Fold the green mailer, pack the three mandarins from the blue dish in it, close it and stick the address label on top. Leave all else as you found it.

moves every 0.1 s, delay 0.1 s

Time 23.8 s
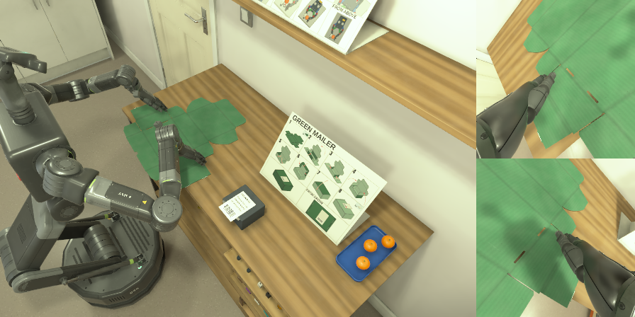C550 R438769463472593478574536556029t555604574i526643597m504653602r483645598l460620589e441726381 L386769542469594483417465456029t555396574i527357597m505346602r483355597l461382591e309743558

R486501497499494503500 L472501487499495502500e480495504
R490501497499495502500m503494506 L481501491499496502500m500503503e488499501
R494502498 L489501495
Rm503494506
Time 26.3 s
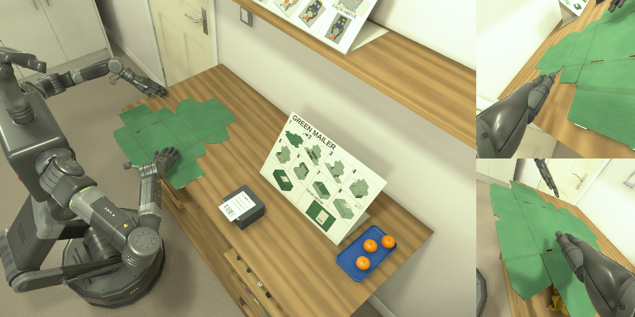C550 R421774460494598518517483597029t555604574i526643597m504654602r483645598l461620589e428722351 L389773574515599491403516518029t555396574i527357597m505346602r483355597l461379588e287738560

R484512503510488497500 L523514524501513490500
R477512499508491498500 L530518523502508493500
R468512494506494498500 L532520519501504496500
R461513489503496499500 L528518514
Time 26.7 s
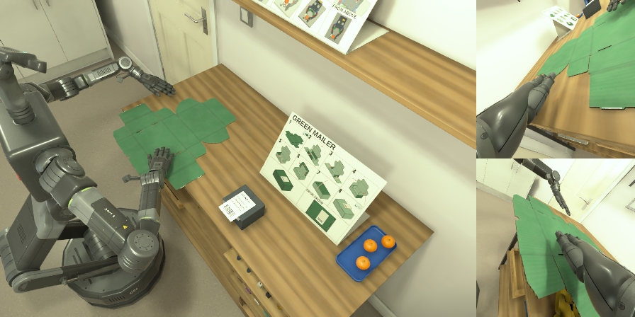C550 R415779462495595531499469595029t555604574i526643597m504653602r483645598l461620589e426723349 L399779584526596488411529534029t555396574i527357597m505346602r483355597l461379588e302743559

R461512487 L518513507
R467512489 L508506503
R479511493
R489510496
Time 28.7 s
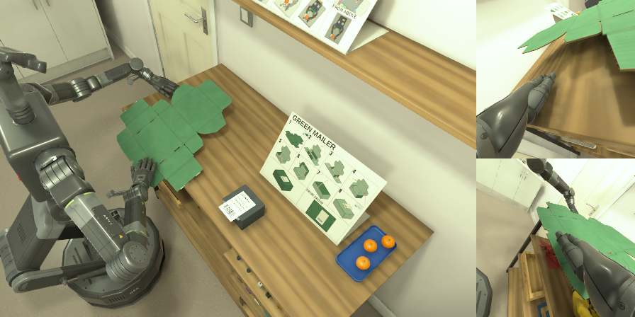C550 R397790457495594534496466594029t555604574i526643597m504654602r483646597l460624584e417732345 L408784588527596489411529536029t555396574i527357597m505346602r483355597l461379588e315743558

Rr500497504
Rl500497503 L501499498
Rr500496504 L503499493
Rl500498501 L506499486
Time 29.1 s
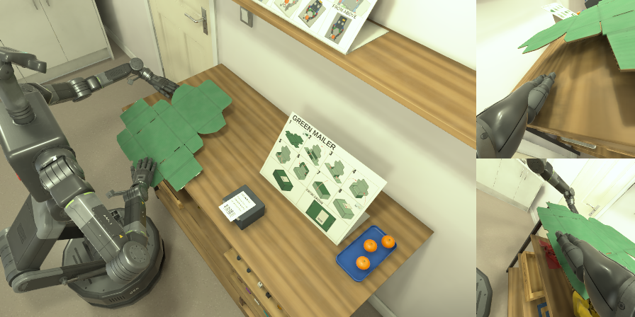C550 R397790457495594534496466594029t555604574i526643597m504654602r482646597l460623586e417732345 L408784588527596489411529536029t555396574i527357597m505346602r483355597l461379588e315743557

Rl500501498 L510499477
L513499469
Rr500497503l500502498 L515499465
Rl500501500 L515499465
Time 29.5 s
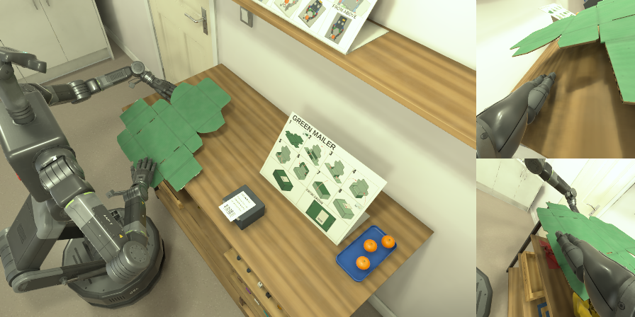C550 R397790457495594534495466594029t555604574i526643597m504654602r483644598l460622585e418732345 L412784579527596489411529536029t555396574i527357597m505346602r483355597l461379588e313745556

R500496500r499496504 L515499466
R500493500 L514499468
R500491500r499496504 L509499479
R501491500r499497504
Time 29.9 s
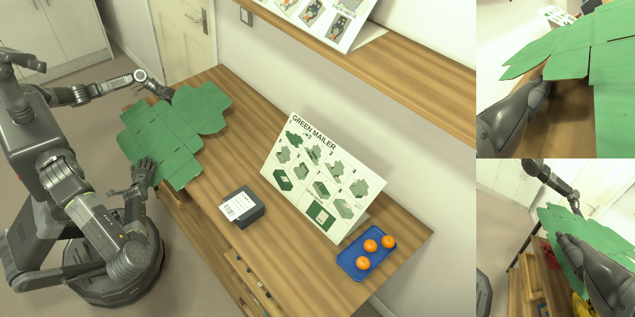C550 R397789457494594534495466594029t555604574i526643597m504654602r483643598l460623585e418731345 L418784565527596489411529536029t555396574i527357597m505346602r483355597l461379588e313749553

R500490500
R500490502500501500500r500502498
R504492510501503501500r500504496
R507494520502506502500
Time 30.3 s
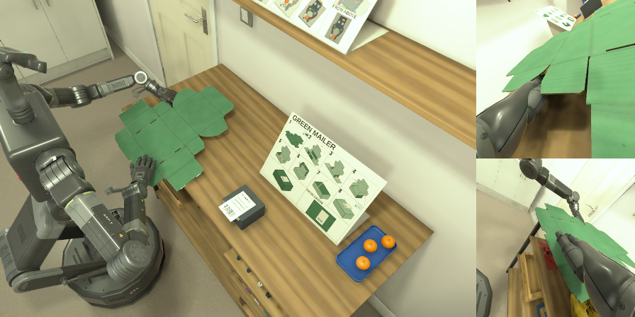C550 R398786457495594533496466594029t555604574i526643597m504654602r482641602l460623585e419730344 L419784563527596489411529536029t555396574i527357597m505346602r483355597l461379588e314749553

R512498532502510502500
R514500540503513503500e496541529
R513503540503513503500
R511505534503511502500
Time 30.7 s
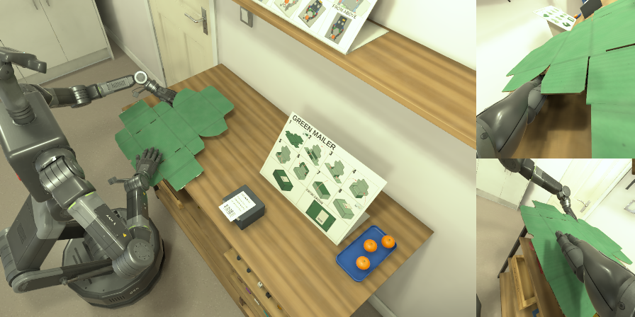C550 R402785469496593537509464593029t555604574i526643597m504654602r482645598l460623585e418742352 L419784563527596489411529536029t555396574i527357597m505346602r483355597l461379588e314749553

R508509523502508501500r500501499 Li500499499
R505513513500505501500l500498502
R503518506499502501500m500500499r499499500 Lt501500500
R502520502r499498502l499497502
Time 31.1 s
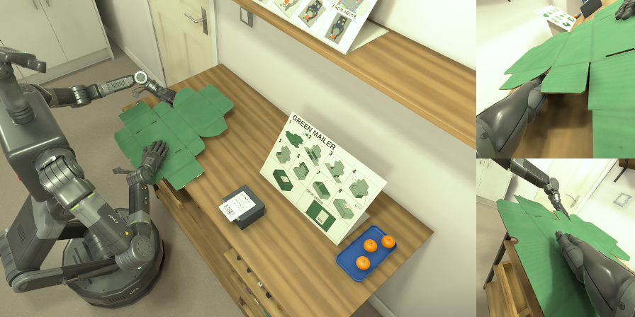C550 R405787480499591541520460589029t555604574i526643597m505655601r483648594l461625583e414753361 L419784564527596489411529535029t555396574i527356596m505346602r483355597l461379588e314749553

R501517500i500501499m500498503l499497503
R500513499m499498502r498496504l498496504 Lt502501500
Ri500499501m499497504r498495506l498497504
Rm499496505l498496505 Lt501501501
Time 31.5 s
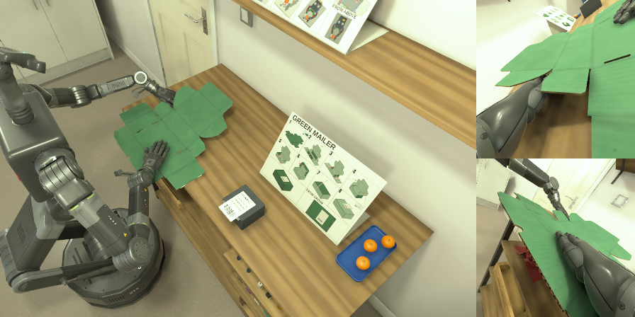C550 R406789481501590544520457588032t555604574i527646594m505657597r483649592l461627580e412755361 L419784563527596489411529536029t556396574i527356597m505346602r483355597l461379588e314749553

Ri501499501m500496506r499495507 Li499500500
Ri501497503m500494507r499494508l498495506 Lt499500500
Rm500492509r499493508l498494507 L502498498500502499500
Ri500496504r499492510l498493507 L504496494500505499500
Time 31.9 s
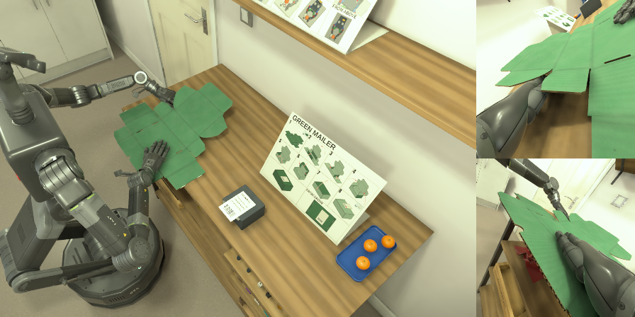C550 R406790481501590544520456588032t555604574i527645594m504657598r482649592l460627580e412755361 L419784563527596489411529536030t556397575i526357597m505346602r483355597l461379588e314749553

Rm500493508r499491510l499493507 L508493488499508498500t499500500i501500499
Ri501497504m500493508r500491510l499494507 L512490482498512497500t499499500
Ri501496504m501493508r500491510l499494507 L514489478498515497500e520495498
Ri501497504r501490510 L514488476498516496500i501500500e522494498
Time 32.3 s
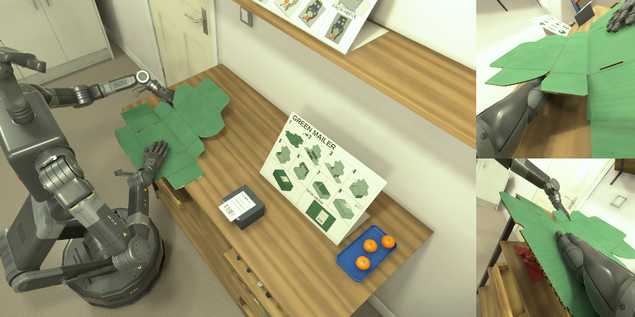C550 R406789482501590545520456588030t555604574i526643596m503655600r481647595l459624583e412755361 L421783560528595484416532544029t553396575i526357597m505346602r483355597l461379588e318749552

Ri501498503m501493507l500493508 L512489476499514497500t503500499i500501501
Ri501497503m502493507r501490510l500493508 L510491475499513498500t502500499i500500501
Ri500498502m502493507r501491510l500493508 L506492477500511499500t502500499
L503494479501509500500t499499499i500499500
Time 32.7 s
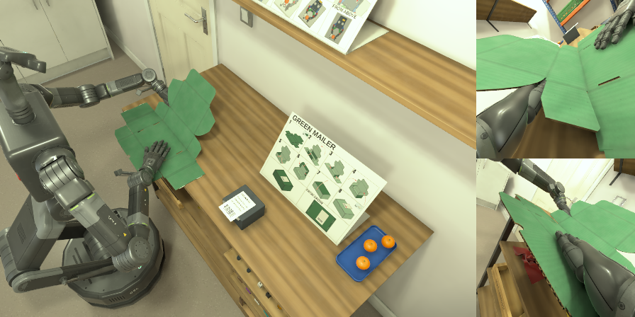C550 R406789482501589545520456587028t555604574i527642598m504653602r482645597l460623585e411755361 L426779550529593476428538559029t554396575i527357597m505346602r483355597l461379588e326747551

Ri500499501r501491509 L499494481501507501500
Rl500494506 L495494483502506502500t501500499l500501500
Ri499500500 L490492486502504502500i500499498
L487491488503503502500
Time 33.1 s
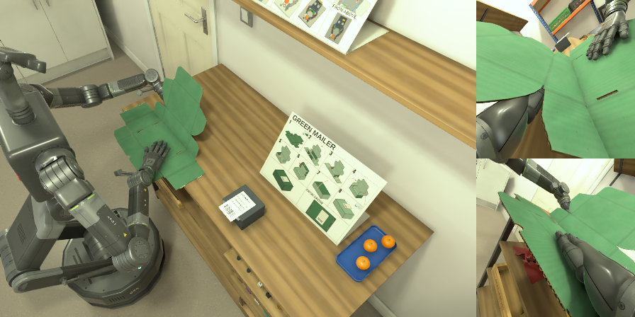C550 R406789481502589545520456587028t555604574i528642598m504653602r482645597l460623585e411755361 L426776543526593474435537566028t551394574i527356597m505346602r483355597l461379588e328747550

Rl500493506 L484492488503502502500t508503499l499496495
Ri499500500 L483494488502502503500t510504499i500499498
Rm501494506 L481497489501500504500i500499498
Rl500493508 L480499489501498504500t507502499
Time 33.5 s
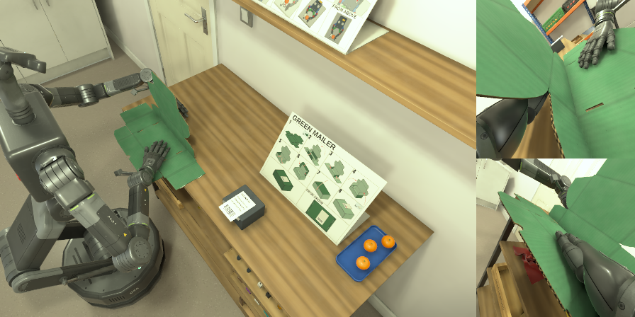C550 R406789482502589545520456587028t555604574i527643598m504653602r482645597l460622585e412755361 L420773538522595476435532569028t552395574i527358599m505346602r483355597l461380589e323747552

L479502488500496505500t508502499
Ri500501499m500494507r500491509 L479505488500496505500
Rl499494506 L481507489500496505500t509503500
Rm500495506 L484508491500496504500t506502500
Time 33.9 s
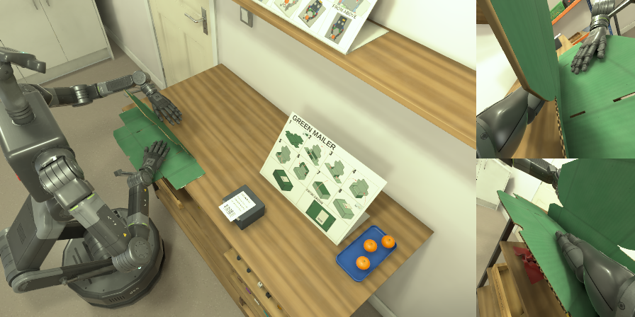C550 R406789481502589545520455587028t555604574i526643597m505653602r483645597l460623586e412755361 L412773534516596478430527566028t555396573i527359600m505346602r483355597l461379588e315748553

Rl499493506 L486508492499497504500t506503501
Rl499494506 L488508494499497504500
Rm500495505 L490509495500497504500e488499502
Rr500491509 L490511495501497503500t506503501
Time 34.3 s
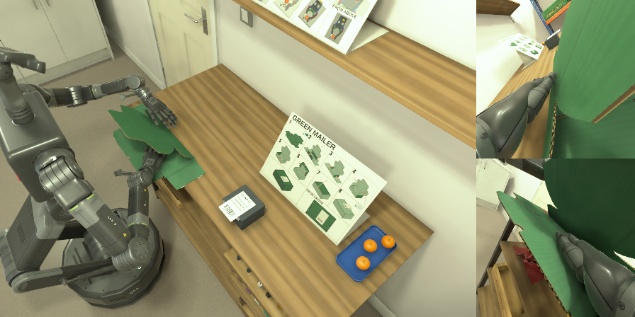C550 R406789481502589545520456587029t555604574i527644596m505653603r483645597l460623585e412755361 L406776530512597477424524561027t555395573i527359600m505346602r483355597l461379588e308749554

L491512494501499502500t507504502
L493513495501500502500
Rr500491509 L495513496t510506503
L496513496t511507504
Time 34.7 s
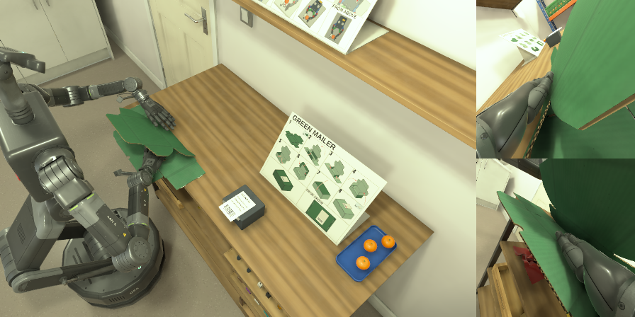C550 R406789481502589545520456587029t555604574i527644596m505653602r483645597l460623585e412755361 L403778529510596475421523557025t552393570i527359600m505346602r483355597l461379588e305750554

L497512496t512508506
Rm500496505 L497511497t511508507
Lt511509508
Lt511510509
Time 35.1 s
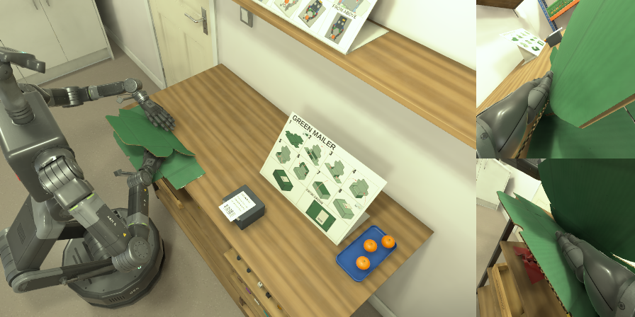C550 R406789481502589545520456587029t555604574i527644596m505653602r483645597l460623585e412755361 L403779529511596474421524556024t552392569i527359600m505346602r483355597l461379588e305750553

Rm500497504r499491510
Lt512510510
Rm500496504 Lt513511509
Lt512511509
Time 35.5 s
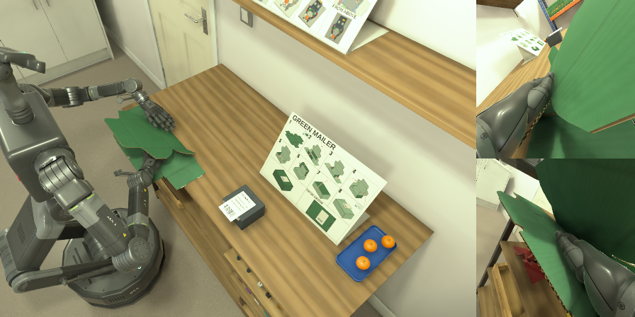C550 R406789481502589545519456587029t555604574i527644596m504654602r482646597l460623585e412755361 L403779528510596474421524556026t554394571i527359600m505346602r483355597l461379588e305750553

Rr500489511 Lt510511510
Rm500496503l500493506 Lt513512509l500501500
Rm500495504 Lt513512510
Rr500489510 Lt513513510
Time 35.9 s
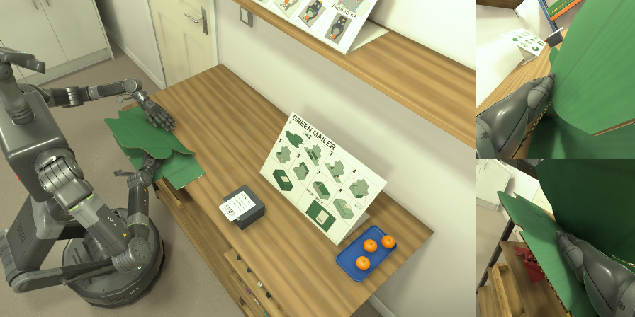C550 R406789481502589545519456587029t555604574i527644596m504653602r482645597l460623585e412755361 L403779528511596474421524556027t554395573i527359600m505346602r483355597l461379588e305750553

Rm500494505r500490510l500492507 Lt512512510l499496495
Rr500491509 Lt510511510
Rm500495505l500493507 Lt509510509
Rm499497504 Lt507510509
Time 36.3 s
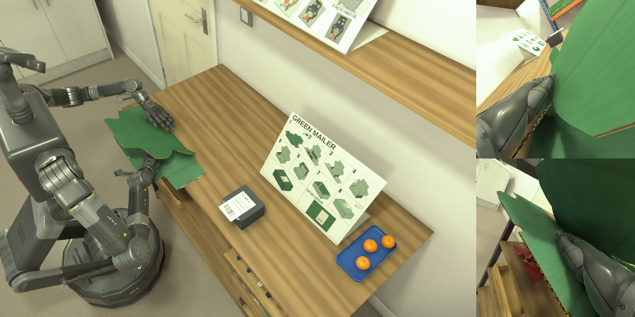C550 R406789481502589545519456588028t555604574i527644596m505652602r482645598l460622585e412755361 L403778528511596473421524556028t554396574i527359600m505346602r483355597l461380589e305750553

Rm499496505 Lt506509509
Lt505509509
Rm500495506 Lt506509509
Lt506508509
hold
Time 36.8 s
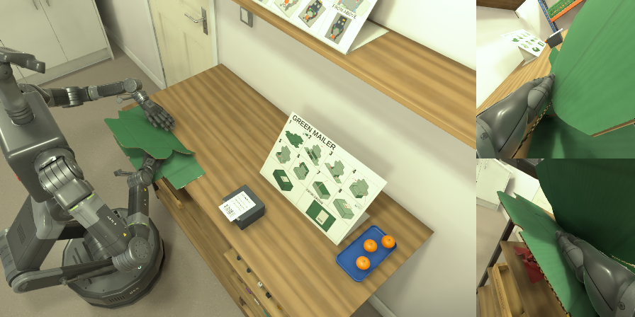C550 R406789481502589545519456588029t555604574i527644596m504653602r482645597l460622585e412755361 L403778528511596474421525556028t552396574i527359600m505346602r483355597l461379588e305750553

Rm500496505l500493508 Lt505508509
Rr500490508 Lt503507509
Rm500496504l500493507
Rm500496504l500494506 Lt503507509
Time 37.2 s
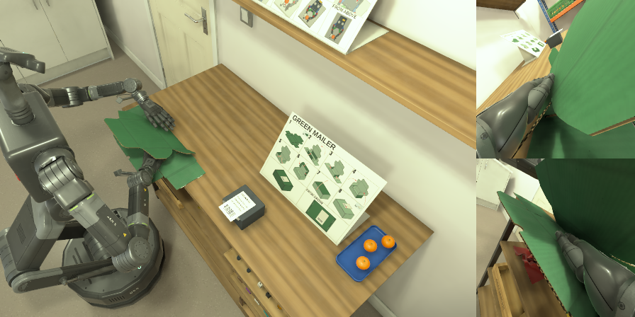C550 R406789481501589545519456588029t555604574i527644596m504653602r482645597l460623585e412755361 L403778528511596474421525557027t551395574i527359600m505346602r483355597l461379588e305750553

Rr500489509 Lt505508509
Rr500491509
Rr500490510
Lt506509509
Rm500497504r500490510
hold
Lt504508509
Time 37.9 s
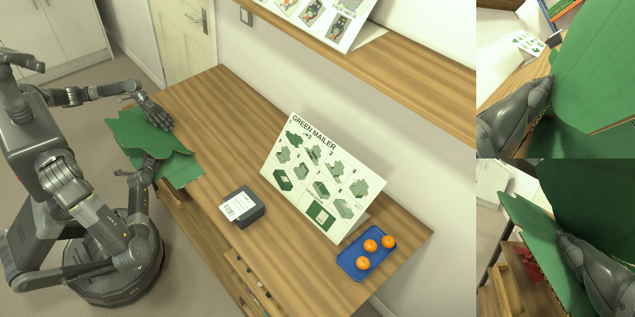C550 R406789481501589545519456588029t555604574i527644596m504653602r482645597l460623585e412755361 L403778528511596474422525557027t551395574i527359600m505346602r483355597l461379588e305750553

Rm500497503r500490511 Lt504507509
Rm500498503
Lt503507509
Rm500497503r500490510 Lt505508508
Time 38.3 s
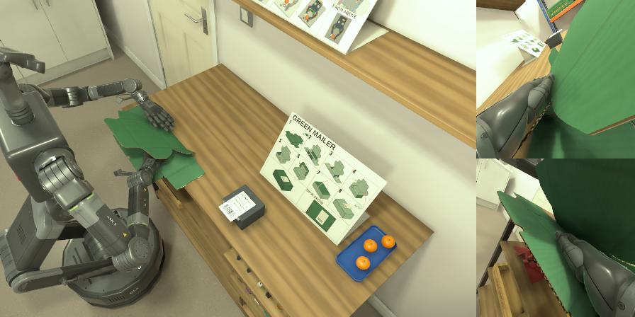C550 R406789481502589545519456588029t555604574i527644596m504654602r482645597l460623585e412755361 L403778528511596474422525557027t551395574i527359600m505346602r483355597l461379588e305750553

hold
Lt506508509
Rm500496504 Lt505508509l500501500
Lt504507509
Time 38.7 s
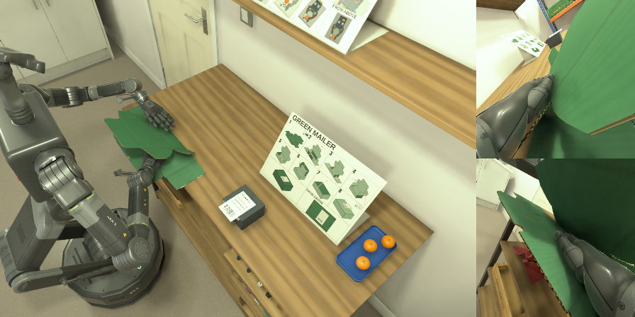C550 R406789481502589545519456588029t555604574i527644596m504654602r482645597l460623585e412755361 L403778528511596474422525557027t551395574i527359600m505346602r483355597l461379588e305750553

hold
Ll499496495
hold
hold
L500509501
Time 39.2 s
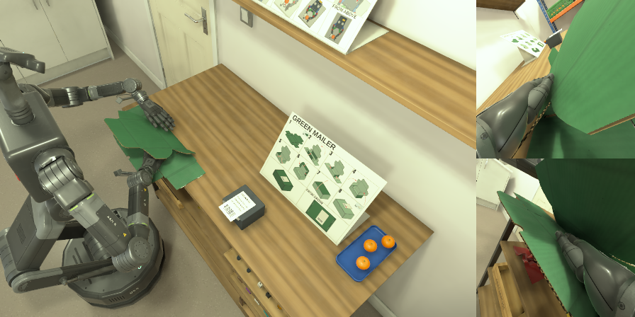C550 R406789481502589545519456588029t555604574i527644596m504653602r482645597l460623585e412755361 L403778528511596474422525557027t550394574i527359600m505346602r483355597l461380589e305750553

L502505502505502501500
L506500505505504500500t505507508
Rm499497504 L510496508505505498500t503506506
L517493511505506496500t503505506
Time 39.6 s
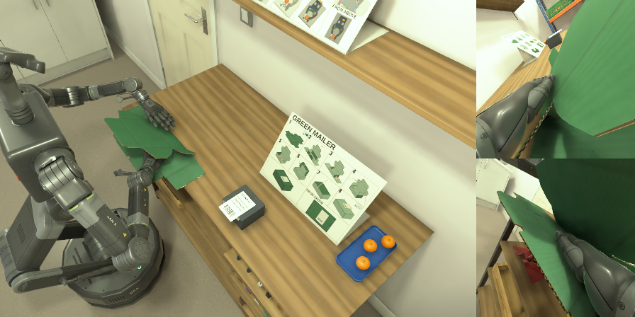C550 R406789481502589545519456588029t555604574i527644596m504653602r482645597l460623585e412755361 L404777529511596475423525558029t551396577i527359600m505346602r483355597l461379588e306750554

L522492513503507494500t502503503
Rm499497503r500489510 L526492515502507493500t501500500
Rm500496504 L528493517501506493500t501500499
L527497516501505494500t501499497
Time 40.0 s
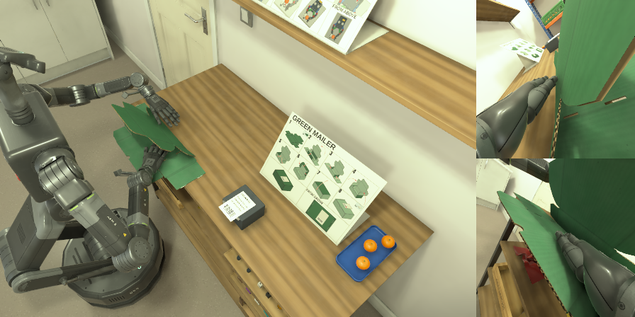C550 R406789481502589545519456588029t555604574i527644596m504654602r482645597l460623585e412755361 L412774533516596477430528566033t554400582i527358600m505346602r483355597l461379588e315748554

Rr500489511 L525501516500503494500t502498497
L517503518499499496500t502497496
Rm499497503l500493507 L507502522499496498500t501497496
R498510496 L488497527501493502500
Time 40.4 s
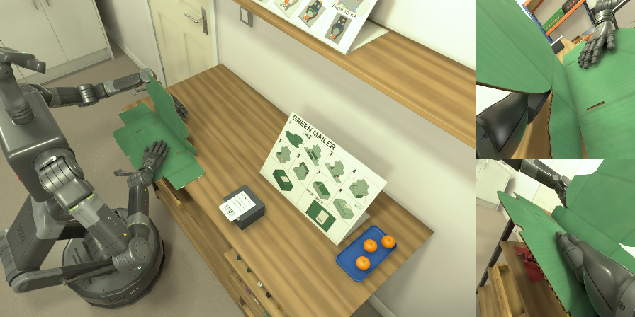C550 R406789481502589545519456588029t555604574i527644596m505653602r483645597l460623585e412755361 L422774540523594475435533568031t556398578i527358600m505346602r483355597l461379588e324746552

R498506493 L472492533503490504500
R497499490 L462488538505488506500
R496494487r500490510l500494506 L460486537505488506500t502500499
R495491483497499504500m500498502 L460484536504489507500e462482516
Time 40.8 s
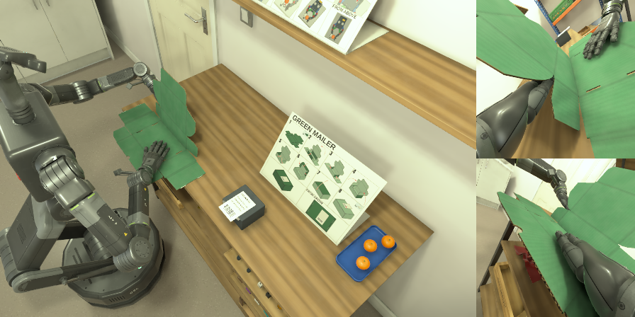C550 R406788480501590543520458589028t555604574i527644596m504652603r482643599l460621587e413753360 L413771553521596481426528561028t555396575i527358599m505346602r483355597l460379588e314744556

R495491479500497505500m500502499l500497503 L460484535504489507500
R496494472505494506500m501503497r500494506l500502499 L460484535504488507500t501500500
R496497467508492507500r500497503l500505495 L462485533504489506500
R497499468508492506500m500502497r500501500 L468487528504491505500t498500500
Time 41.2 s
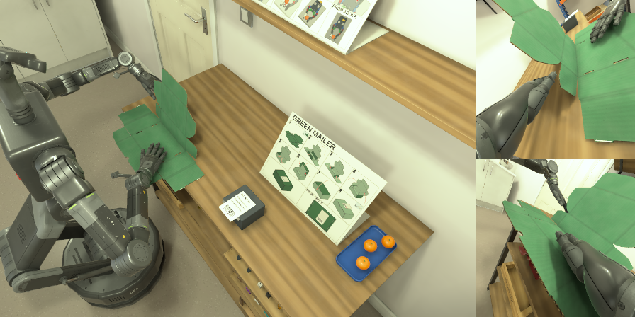C550 R404784472494590544518458589029t555604574i527644596m504653603r483635607l460617591e414745352 L396765568515598490414517549029t557396574i527358599m505346602r483355597l460379588e299737562

R497500476507493505500m500503497r500507494l500503497 L477491519503493504500t497499500
R499501486r500507493 L488496511t496498500
Rr500506494 L496499504t493497500
Rm500501498r500504495l500502497 Lt499500500
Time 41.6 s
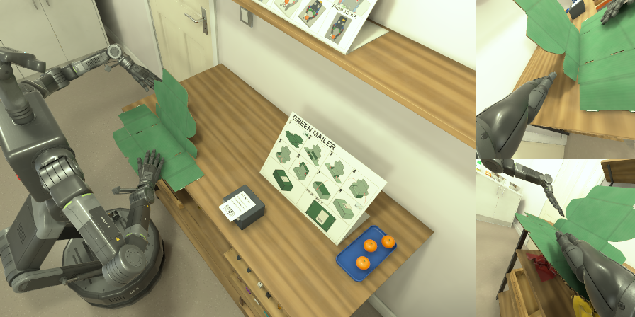C550 R402784463484584552513450586029t555604574i527644596m504654602r483640604l460621588e415733343 L386761577510599496409511540028t556396574i527358599m505346602r483355597l460379588e291732564

R500500500m500500499
Rm500499501r500503496 Lt502501500
Rm500499501 Lt502501500l500501500
hold
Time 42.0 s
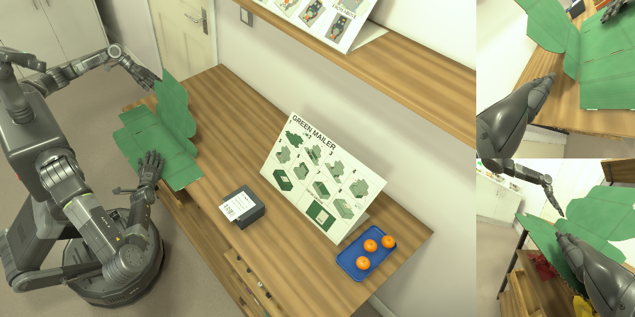C550 R403784462484584551513450586029t555604574i527644596m504654601r483641602l461621588e415733343 L386761578510599496409511540028t554396574i527358599m505346602r483355597l460379588e291732564

R499501501
Ll499496495
hold
hold
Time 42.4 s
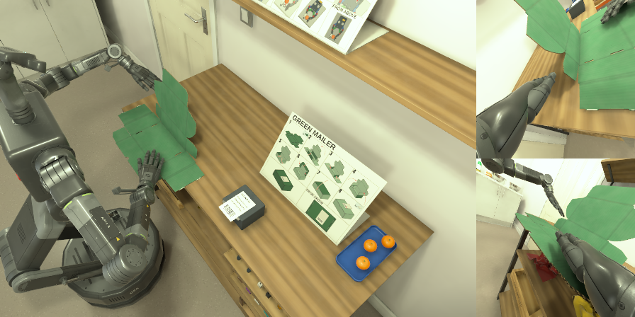C550 R402784463484584551513450586029t555604574i527644596m504653602r483641602l461621588e415733343 L386761577510599496409511540029t555396574i527358599m505346602r483355597l461381590e291732564

Lt503502501i500499499
Lt519518511i498507507m500507506r500502502l501500500
Lt522547530i496518516m500521516r502511510l502501501
Lt501575544i495528521m499531518r503524519l505506506
